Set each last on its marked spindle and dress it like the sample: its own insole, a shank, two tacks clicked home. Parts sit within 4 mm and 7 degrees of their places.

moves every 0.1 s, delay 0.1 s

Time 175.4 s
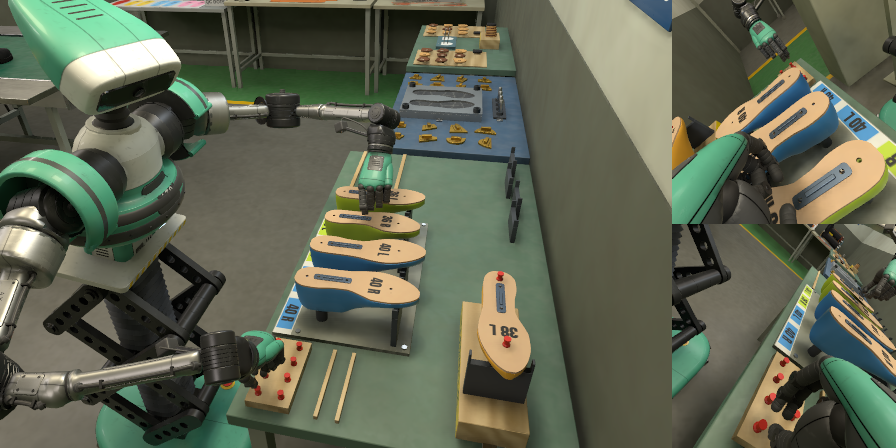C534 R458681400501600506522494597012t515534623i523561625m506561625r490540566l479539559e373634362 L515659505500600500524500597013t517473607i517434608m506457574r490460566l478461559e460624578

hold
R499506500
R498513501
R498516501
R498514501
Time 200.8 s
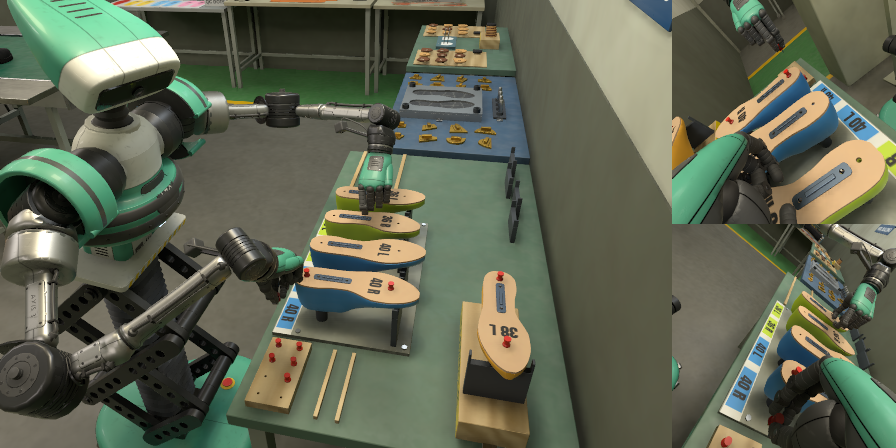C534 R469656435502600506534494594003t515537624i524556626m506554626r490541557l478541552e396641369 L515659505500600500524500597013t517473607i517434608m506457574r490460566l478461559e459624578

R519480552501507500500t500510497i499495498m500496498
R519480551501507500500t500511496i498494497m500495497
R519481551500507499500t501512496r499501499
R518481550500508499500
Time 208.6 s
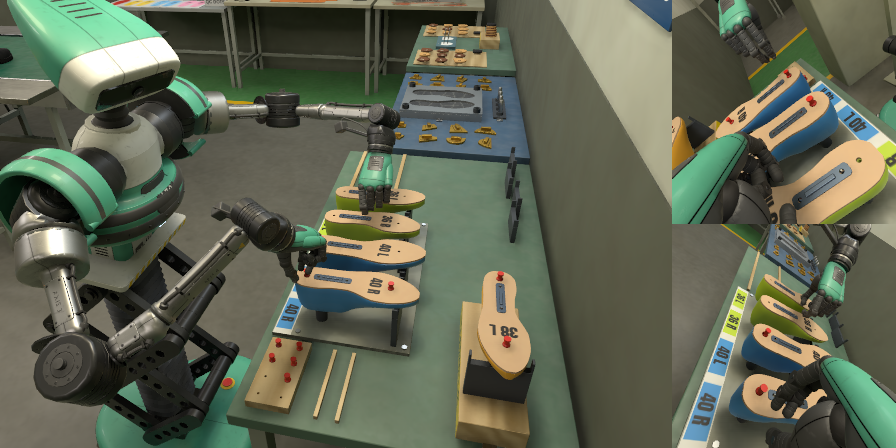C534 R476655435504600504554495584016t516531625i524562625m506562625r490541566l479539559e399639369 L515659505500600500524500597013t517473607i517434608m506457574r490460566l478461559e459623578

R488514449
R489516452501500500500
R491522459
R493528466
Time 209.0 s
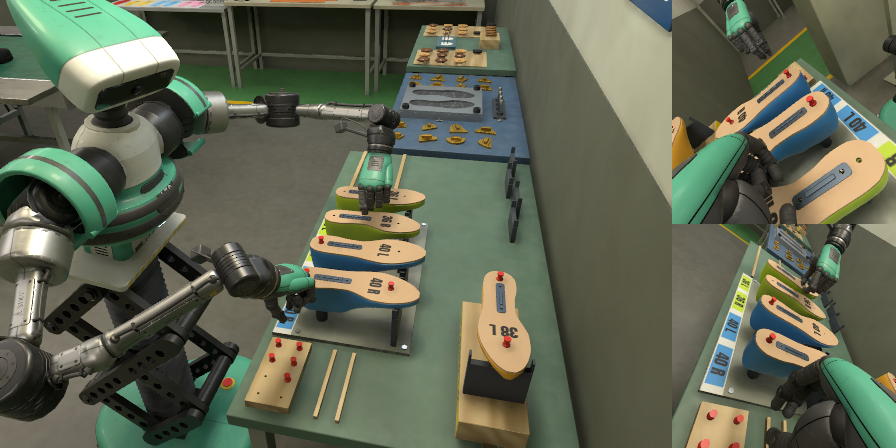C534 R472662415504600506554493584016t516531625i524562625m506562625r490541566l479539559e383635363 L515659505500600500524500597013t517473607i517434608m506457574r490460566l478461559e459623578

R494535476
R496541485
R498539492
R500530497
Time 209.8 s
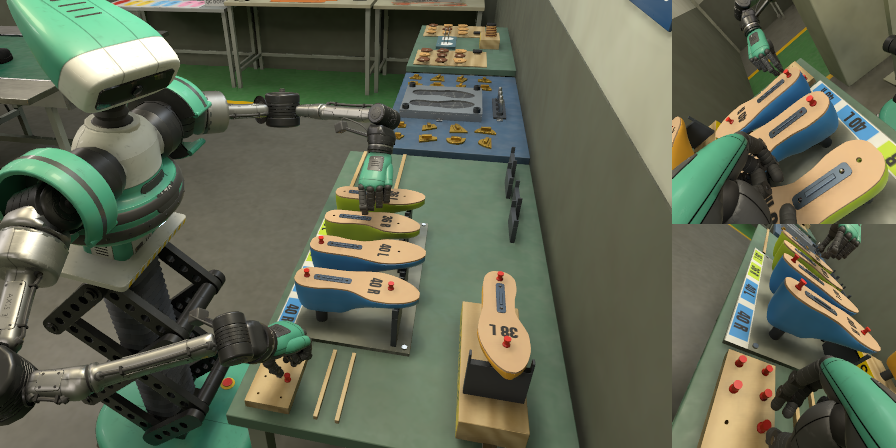C534 R470682408503600506554493584016t516531625i524562625m506562625r490541566l479539559e377638364 L515659505500600500524500597013t517473607i517434608m506457574r490460566l478461559e459623578

R500500500
R500505500 L500496500
R500510500 L500492500
R499513500 L500490500
R499512500 L500491500
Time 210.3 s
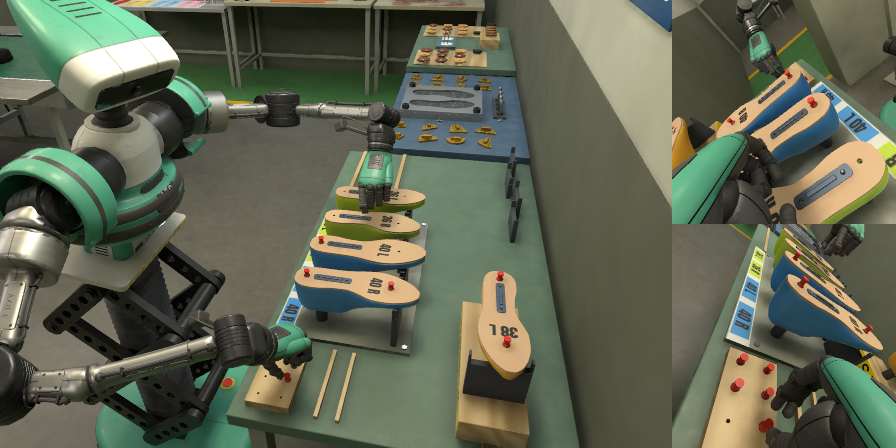C534 R470684408503600505554494584016t516531625i524562625m506562625r490541566l479539559e377638364 L515658505500600500524500597013t517473607i517434608m506457574r490460566l478461559e460623578

R500511500 L500494500
R500509500
R500506500
hold
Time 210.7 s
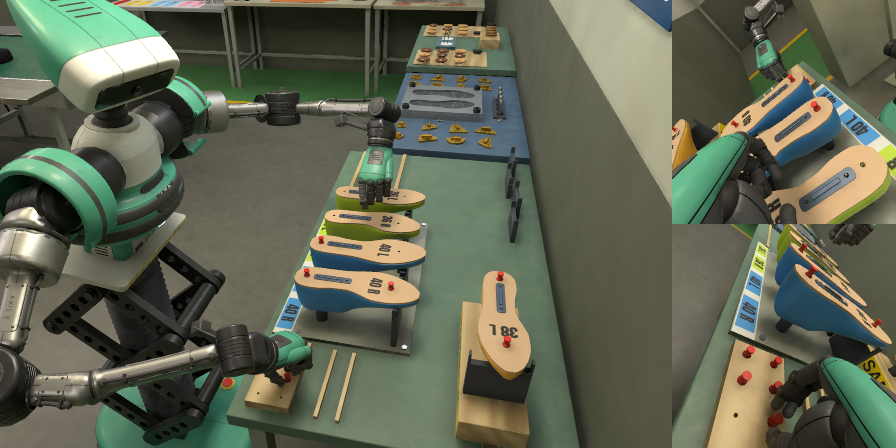C534 R470689407503600506554493584016t516531625i524562625m506562625r490541566l479539559e377640365 L515655505500600500524500597013t517473607i517434608m506457574r490460566l478461559e460622578

hold
Rt499503500i500497500m500497500
Rt499506500i500495500m500495500
Ri500495500m500495500
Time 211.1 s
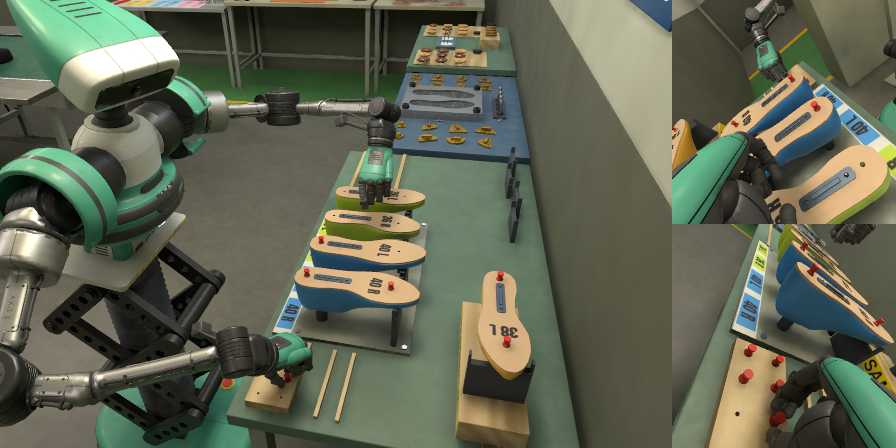C534 R470690407504600505554493584013t515532625i524561625m506561625r490541566l479539559e377640365 L515655505500600500524500597013t517473607i517434608m506457574r490460566l478461559e460622578

Rt500506500i500494500m500495500
Rt500505500i500494500m500495500
Rt500502499i499498499m500499499
Rt501506497i499498498m500498498r500500499
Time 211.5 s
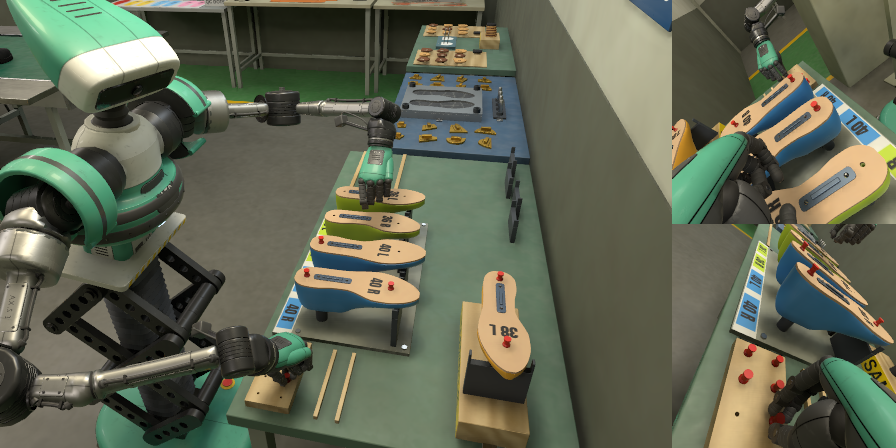C534 R470690408504600505554493584004t515536625i525555626m506556626r490541566l479539559e377640365 L515655505500600500524500597013t517473607i517434608m506457574r490460566l478461559e460622578

Rt501511496i498497498m500496497r500500497l501500498
R500498500t502513496i499495498m500495498
R500489500t501511496r500500497l501500497
R500478501i499494498r500500497e501490495
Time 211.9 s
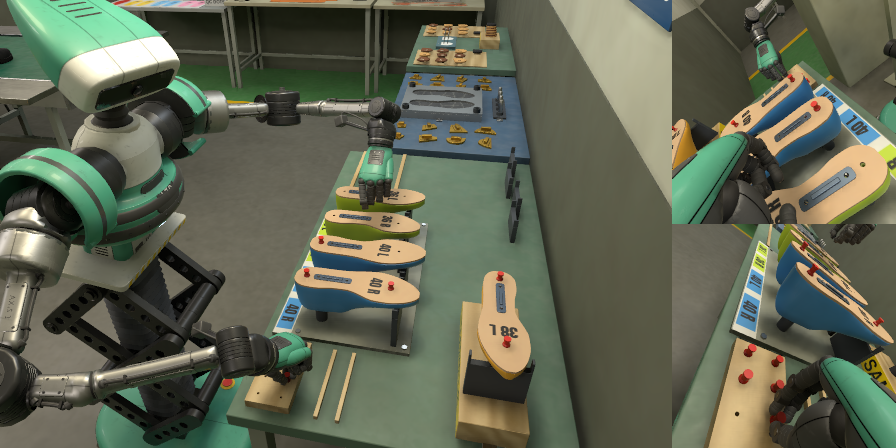C534 R470688407503600505554494584003t515539624i524556625m507557625r490540563l479539557e377639364 L515655505500600500524500597013t517473607i517434608m506457574r490460566l478461559e460622578

R500464501t501510497i498494498l501500497
R500453500m499494497r500500497
R500445500
R499444500r500500497l500500498
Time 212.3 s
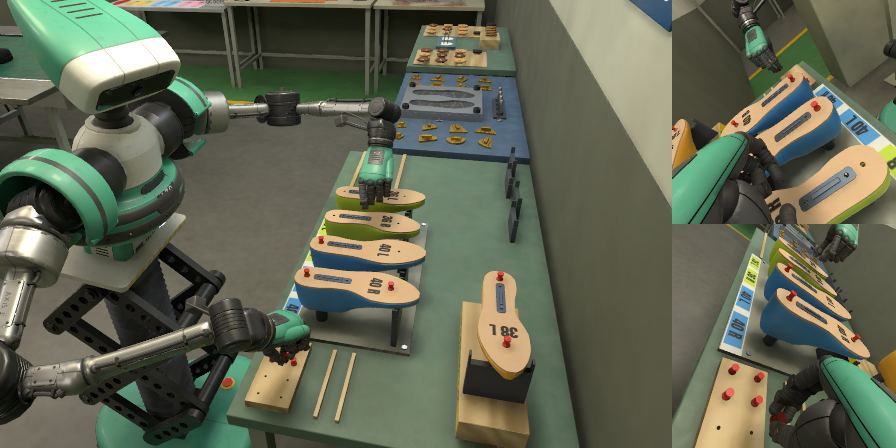C534 R470670407504600505554494584003t515538624i524556625m506556625r491540560l480539554e378634362 L515655505500600500524500597013t517473607i517434608m506457574r490460566l478461559e460622578

R499445501
R500450500
R500460500m500495498r499501498l500501499
R500473500
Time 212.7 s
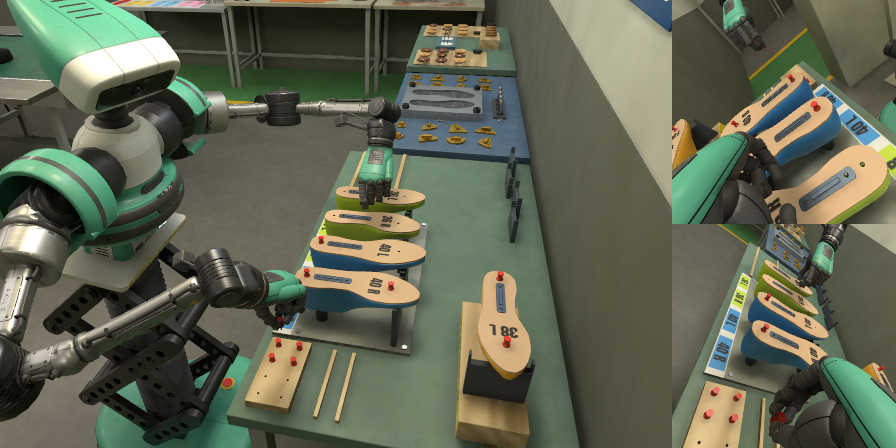C534 R470651408504600505555494584003t515538624i524556625m506556625r491540558l479539553e381631361 L515655505500600500524500597013t517473607i517434608m506457574r490460566l478461559e460622578

R500486500
Rr500502499l500501499
hold
hold
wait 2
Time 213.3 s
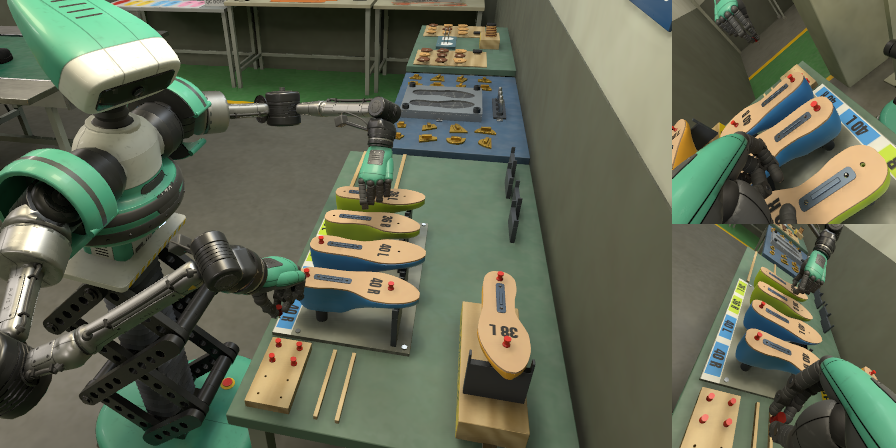C534 R470646407503600505555494584003t515538624i524556625m506556625r490542556l478541551e384630361 L515655505500600500524500597013t517473607i517434608m506457574r490460566l478461559e460622578

B500505500
B500514500
B500524500
B500534501
B499543501
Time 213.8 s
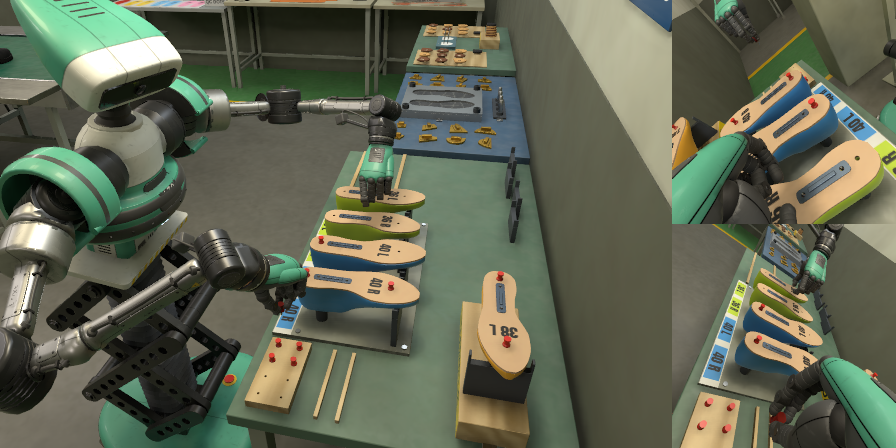C534 R472646413504600506555493584003t515538624i524556625m506556625r490543556l478541551e386630370 L516655511500600501524500597013t517473607i517434608m506457574r490460566l478461559e462622586

L500500503 B499550501
B499555500
B500559501
B500561501
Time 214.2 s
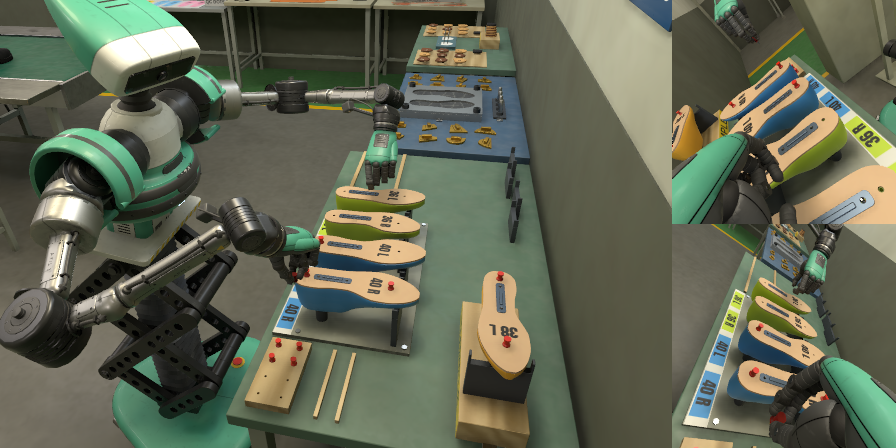C534 R476646432504600506554493584003t515538624i524556625m506556625r490543556l478541551e390630386 L520655530500600500524500597013t517473607i517434608m506457574r490460566l478461559e465622603

B500562501
B499562500
Rt500510496l500501500 B499559501
B499554501
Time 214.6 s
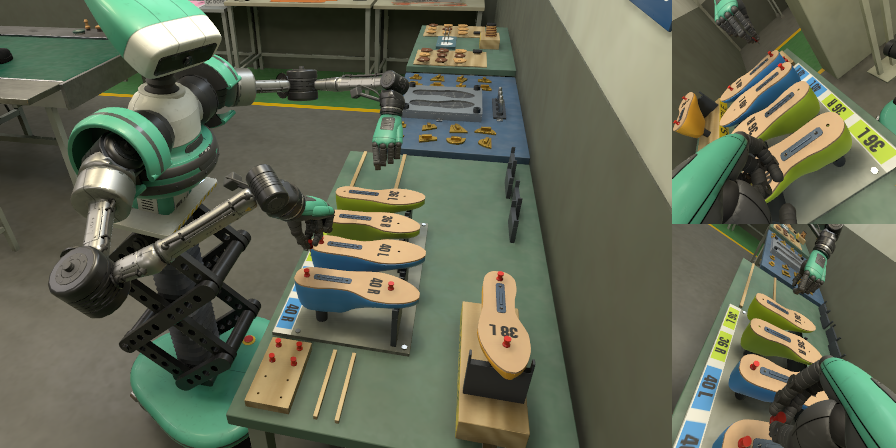C534 R483646461503600505554494584003t515538624i524556625m506556625r490543556l478541551e397630417 L527655559500600500524500597013t517473607i517434608m506457574r490460566l478461559e472622634

B500548501
B500541500
B500533500
B500523500
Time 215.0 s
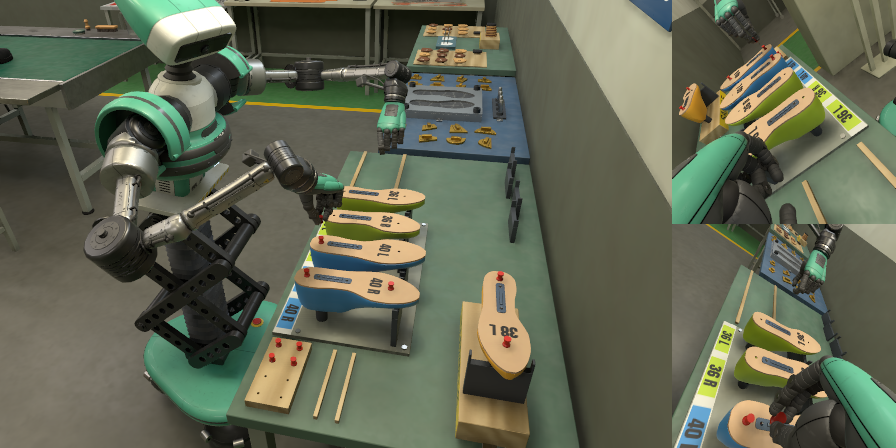C534 R487646481503600505554494584003t514538624i524556625m506556625r490543556l478542551e401630435 L531655578500600500524500597013t517473607i517434608m506457574r490460566l478461559e476622652

B500513501
R499500498501500500500
hold
hold
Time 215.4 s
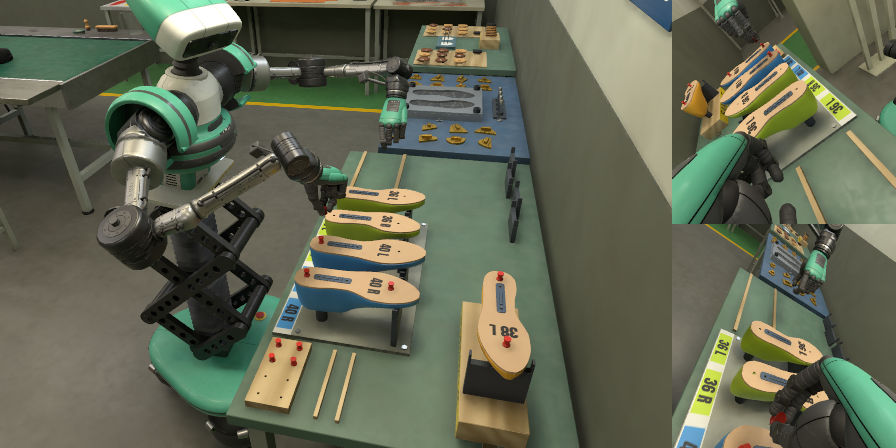C534 R488646486503600505554494584003t514538624i524556625m506556625r490543556l478542551e402630438 L532655583500600500523500597013t517473607i517434608m506457574r490460566l478461559e476622655

hold
hold
R502500510
R504501519
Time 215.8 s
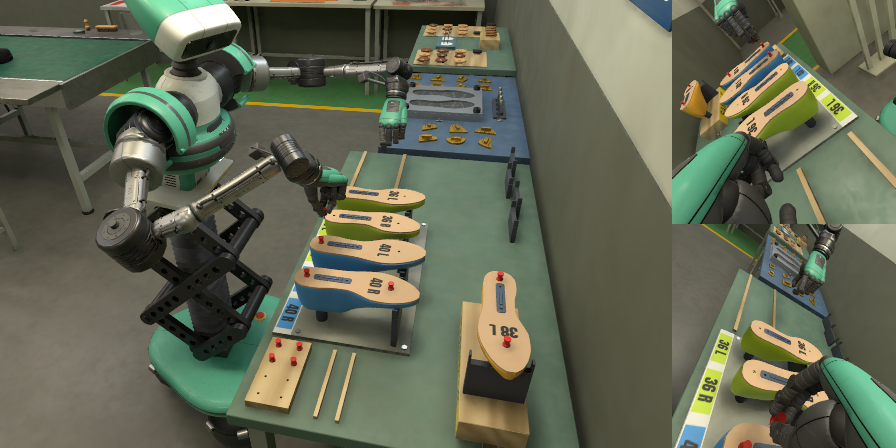C534 R488646485503600506554493584003t514538624i524556625m506556625r490543556l478542551e402630438 L532655582500600500524500597013t517473607i517434608m506457574r490460566l478461559e476622655

R507503530
R509504540
R510504547
R511504550
